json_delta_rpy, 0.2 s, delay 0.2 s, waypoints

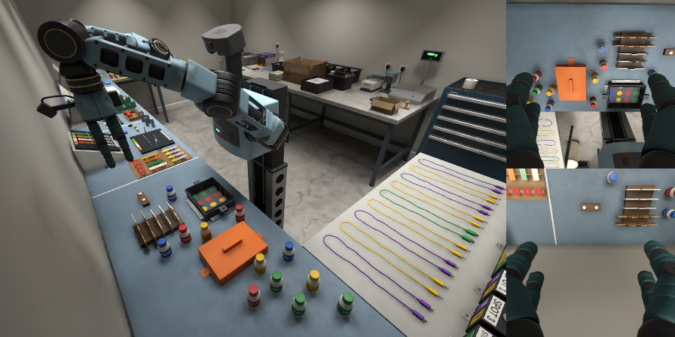R 496 -226 498, 0 0 -100, -1 100 0, 108, tips 19 -62 131, 19 63 132, -19 63 132, -19 -63 131. L 536 194 504, 0 0 -100, 0 -100 0, 112, tips 19 66 131, 19 -66 131, -19 -66 131, -19 66 131. Base. Camera 563 776 768, -49 -65 -57, -79 62 -3

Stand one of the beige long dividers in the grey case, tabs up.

{"right": {"position": {"x": 7.9, "y": 57.0, "z": -93.4}, "rotation": {"roll": -0.1, "pitch": 0.2, "yaw": 17.1}, "grip": 0.65, "thumb": {"thumb_x": 0.0, "thumb_y": 19.1, "thumb_z": 0.0}, "index": {"index_x": 0.0, "index_y": -18.8, "index_z": 0.1}, "middle": {"middle_x": 0.0, "middle_y": -18.8, "middle_z": 0.1}, "ring": {"ring_x": 0.0, "ring_y": 18.8, "ring_z": 0.1}}, "left": {"position": {"x": 0.5, "y": 29.8, "z": -111.9}, "rotation": {"roll": -0.2, "pitch": 0.0, "yaw": 0.0}}, "base": {"forward": 0.3, "left": -0.1, "turn_left": 0.0}}
